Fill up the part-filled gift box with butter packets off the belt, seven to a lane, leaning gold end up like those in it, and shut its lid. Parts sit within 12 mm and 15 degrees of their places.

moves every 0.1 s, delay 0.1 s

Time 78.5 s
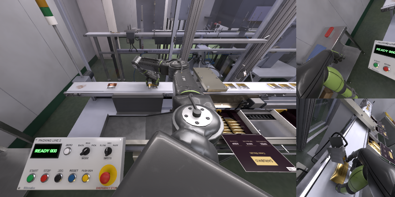C545 R511620414500600500600500503045t515506624i515589625m506543574r490540566l479539559e537560359 L376566240500600500583500444096t515512623i521394624m504394625r487393622l472396602e392555160 E444545

R500501499t500505500i500495500m500500498r500501499l500500499
Rm500500497r500500497l500500498
Rm500500497l500500497
Rm500500497r500500497
Rm500500497r500501498l500501498
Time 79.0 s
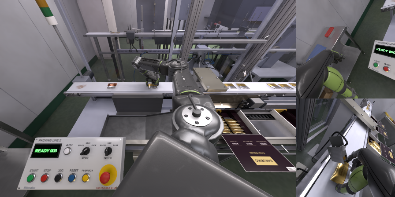C545 R511621414500600500600500503045t515506624i515589625m506543572r490540563l479539557e537560359 L376566240500600500583500444096t515512623i521394624m504394625r487393622l472396602e392555160 E444545

hold
hold
R505500499
R510500499
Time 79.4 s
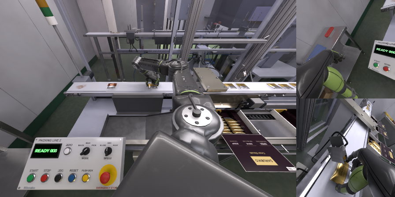C545 R511621414500600500600500503045t515506624i515589625m506543569r490541561l479540556e537560359 L376566240500600500583500444096t515512623i521394624m504394625r487393622l472396602e392555160 E444545

R519500499
R528500499
R533500500500501500500
R533500500
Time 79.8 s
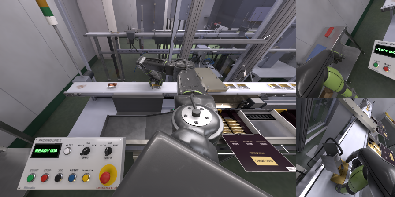C545 R520621414500600500600500503045t515506624i515588625m506543569r490541561l479540556e543559358 L376566240500600500583500444096t515512623i521394624m504394625r487393622l472396602e392555160 E444545

R532500500500501500500
R532500499500501500500
R532500499500501500500
R532500499500501500500
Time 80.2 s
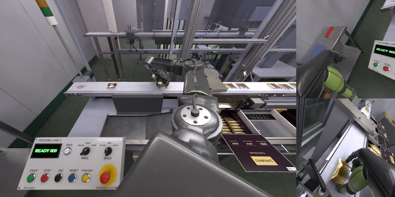C545 R533621414500600500600500502045t515506624i515587625m506543569r490541561l479540556e552558356 L376566240500600500583500444096t515512623i521394624m504394625r487393622l472396602e392555160 E444545

R533500500500501500500
R532500501
R526500508500501500500
R520501517
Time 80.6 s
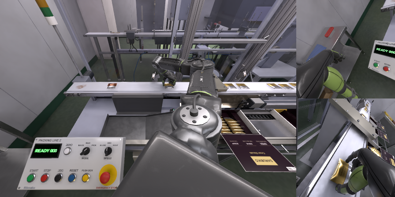C545 R544621414500600500600500501045t515505624i515587625m506543569r490541561l479540556e560556353 L376566240500600500583500444096t515512623i521394624m504394625r487393622l472396602e392555160 E444545

R510501525
R503501527
R500501522
R500501515m500500499r500500499e480501508
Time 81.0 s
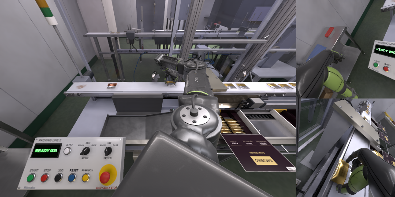C545 R549621424500600500600500500045t513506624i514588625m506543569r490541561l479540556e554558356 L376566240500600500583500444096t515512623i521394624m504394625r487393622l472396602e392555161 E444545

R500501508t501501500i500499500m500500499r500500499
R500501503t501499500i500501500m500500501r500500501
R500501500500500499500t501497500i500503500m500500501r500500501
Rt501497500
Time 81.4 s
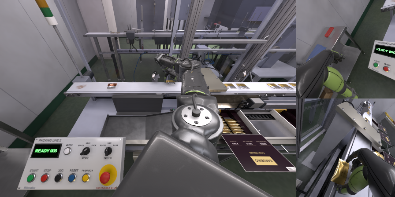C545 R549621428500600500600500500046t512505624i514589625m506543569r490541561l479540555e549558357 L376566240500600500583500444096t515512623i521394624m504394625r487393622l472396602e392555160 E444545

hold
R499500500t502493500i500504500
R499497502t503492500m500500503r500500502l500500502
R499494504t503492500m500500504
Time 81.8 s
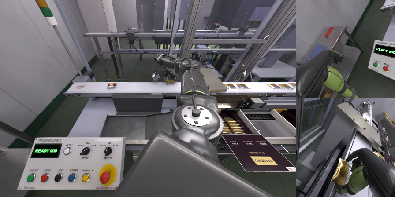C545 R549621428501600500600499500052t513502624i514593625m506543569r490541562l479540556e548558357 L376566240500600500583500444096t515512623i521394624m504394625r487393622l472396602e392555160 E444545

R500491507t502498500i501501500r500500502
R500490510t500501500m500500502r500500502l500500502
R500493507
Rm500500501r500500502
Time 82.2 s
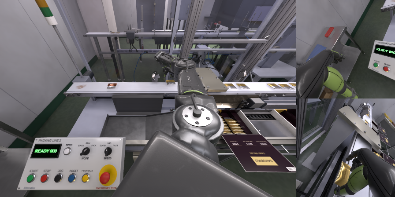C545 R549618432501600499600499500056t515498624i515595625m506543573r490540565l478540558e543559358 L376566240500600500583500444096t515512623i521394624m504394625r487393622l472396602e392555160 E444545

Rl500499501
hold
hold
Rl501500500
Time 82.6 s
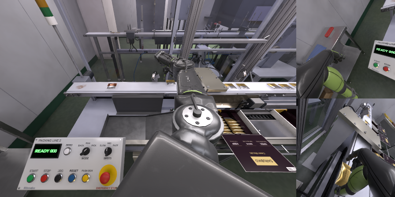C545 R549618432501600500600499500056t515498624i515595625m506543574r490540566l478539560e542559358 L376566240500600500583500444096t515512623i521394624m504394625r487393622l472396602e392555160 E444545

R500498498
hold
R501498498
hold
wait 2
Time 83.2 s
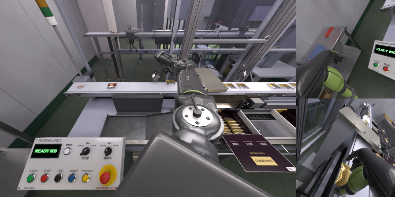C545 R549618432501600500600499500056t515498624i515595625m506543574r490540566l479539560e543559358 L376566240500600500583500444096t515512623i521394624m504394625r487393622l472396602e392555160 E444545

R500500499501498499500
R500502499501496499500
R501505499
R501507499500499500500
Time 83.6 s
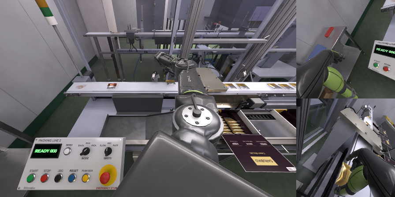C545 R549619432502600500600498503056t515498624i515595625m506543574r490540566l479539560e544559358 L376566240500600500583500444096t515512623i521394624m504394625r487393622l472396602e392555160 E444545

R500506499
hold
R500499498
Rt500508500i500494500
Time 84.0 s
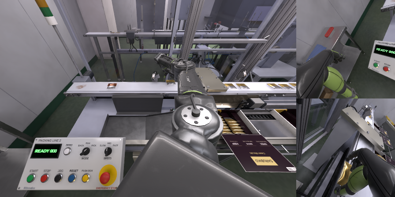C545 R549621432502600500600498504056t515498624i515595625m506543574r490540566l479539560e544560358 L376566240500600500583500444096t515512623i521394624m504394625r487393622l472396602e392555160 E444545

Rt500504500i500498500
Rt500506501i500495501m500500498r500500498l500500498
Rt500506500i500495500m500500501r499500500l500499500
Ri500496500m500500501l500500501
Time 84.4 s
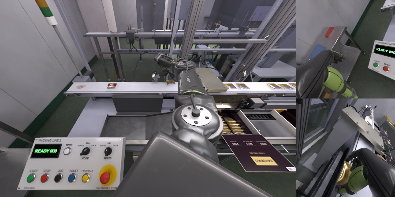C545 R550621432502600500600498504048t515504625i515590626m506543573r490540565l479539559e544560358 L376566240500600500583500444096t515512623i521394624m504394625r487393622l472396602e392555160 E444545

Rt501500500i500502500m500500501r500500501l500500501
Rt500502500i500498500m500500498r500500499l500501499
Rm500500497r500500497l500500497
Rt500504500i500496500m500500497
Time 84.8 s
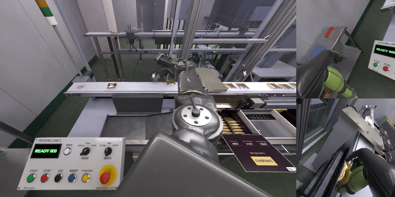C545 R550621432502600500600498504046t515506624i515590626m506543573r490540565l479539559e544560358 L376566240500600500583500444096t515512623i521394624m504394625r487393622l472396602e392555160 E444545

R500496499t500505500i500496500m500500497r500500497l500500498
R501492498t500506500m500500497l501501498
R501486493500502500500i500496500r500501498
R501482487500504500500
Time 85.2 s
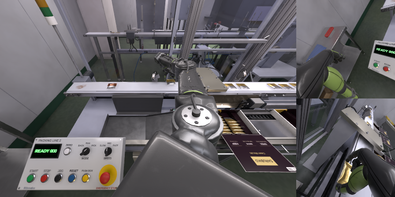C545 R550620432502600500600498504045t515506624i515589625m506543570r490540562l478540556e544559358 L376566240500600500583500444096t515512623i521394624m504394625r487393622l472396602e392555160 E444545

R501483482i500495500
R501487480500501500500
R501492485
R500496494
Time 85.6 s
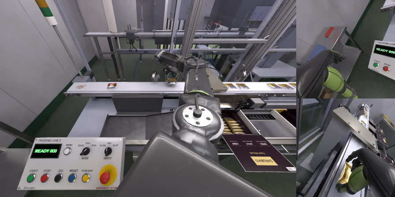C545 R550614424502600500600498500044t515507624i515589625m506543569r490541561l479540555e553556356 L376566240500600500583500444096t515512623i521394624m504394625r487393622l472396602e392555160 E444545

hold
hold
R500492487501496500500
R501484474502491501500
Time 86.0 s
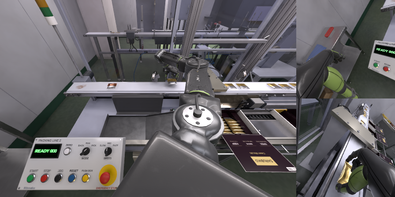C545 R550614424502600500600498500044t515507624i515589625m506543569r490541561l479540555e554556355 L376566240500600500583500444096t515512623i521394624m504394625r487393622l472396602e392555160 E444545

R501478464503487501500
R499475458503483501500
R491478460501477501500e538495475
R480486467498470501500e528499479
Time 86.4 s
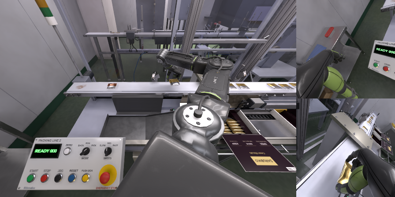C545 R549606410501600505598498519044t515507624i515589625m506543569r490541561l479540555e572552346 L376566240500600500583500444096t515512623i521394624m504394625r487393622l472396602e391555160 E444545

R471494474496464501500
R467497479496462501500
R467498481496463501500
R466497481496462501500
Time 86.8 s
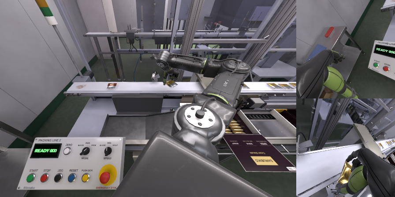C545 R538602399498600501577501564044t515507624i515589625m506543569r490541561l479540555e581551338 L376566240500600500583500444096t515512623i521394624m504394625r487393622l472396602e391555160 E444545

R466498481496462502500
R467498481496463502500e506502494
R467498480496463502500e504503495
R467498478495463503500e505502495
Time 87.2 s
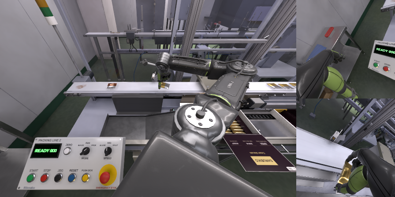C545 R523602391498600493531507595044t515507624i515589625m506543569r490541561l479540555e584550335 L376566240500600500583500444096t515512623i521394624m504394625r487393622l472396602e391555161 E444545

R467499474495463505500
R468498471495463507500
R469498468494464509500
R469499467493464510500
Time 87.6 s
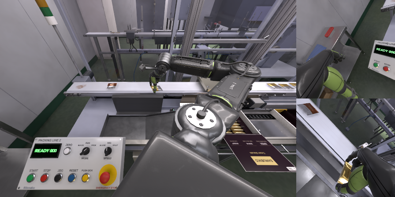C545 R507601378497599484468514594044t515507624i515589625m506543569r490541561l479540555e586551333 L376566240500600500583500444096t515512623i521394624m504394625r487393622l472396602e391555161 E444545

R468499467493464509500
R468499468493464509500e492505510
R467500468492464509500e488506514
R467499468492464509500e482504518
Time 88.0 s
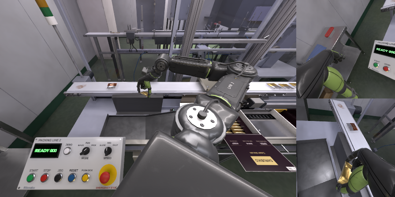C545 R493601364496596472423515562044t515507624i515589625m506543569r490541561l479540555e585552335 L376566240500600500583500444096t515512623i521394624m504394625r487393622l472396602e391555161 E444545

R471499470494468508500
R477499477495475507500
R486499485496485504500
R495499493498494502500
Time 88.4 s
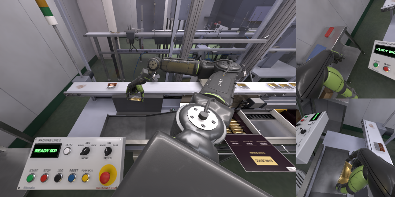C545 R482601352500593463403509523044t515507624i515589625m506543569r490541561l479540555e577553342 L376566240500600500583500444096t515512623i521394624m504394625r487393622l472396602e392555160 E444545

R500499498500499501500
hold
hold
hold
hold
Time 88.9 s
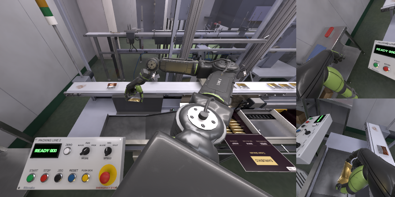C545 R481601352500593463402508520044t515507624i515589625m506543569r490541561l479540555e576553343 L376566240500600500583500444096t515512623i521394624m504394625r487393622l472396602e392555161 E444545

R500500500
hold
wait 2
B499499500
B495496500
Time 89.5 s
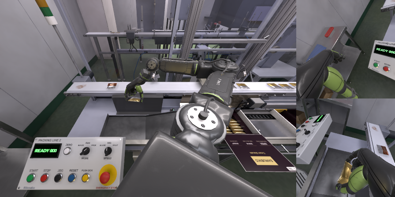C545 R481601352500593463402508520044t515507624i515589625m506543569r490541561l479540555e576553343 L376566240500600500583500444096t515512623i521394624m504394625r487393622l472396602e392555160 E444545

B489492500
B483488500
B478485500
B473481500
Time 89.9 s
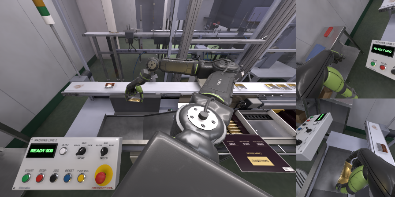C545 R482601352500593463402508520044t515507624i515589625m506543569r490541561l479540555e576553343 L376566240501600500583499444096t515512623i521394624m504394625r487393622l472396602e391555160 E444545

B468477500
B463473500
B459470500
B455467500
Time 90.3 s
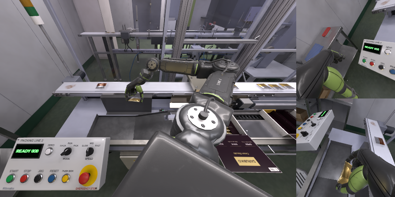C545 R482601352500593463402508520044t515507624i515589625m506543569r490541561l479540555e574553343 L376566240501600500583499444096t515512623i521394624m504394625r487393622l472396602e390555160 E444545

B451465500
B448463501
B446461501
B444460500
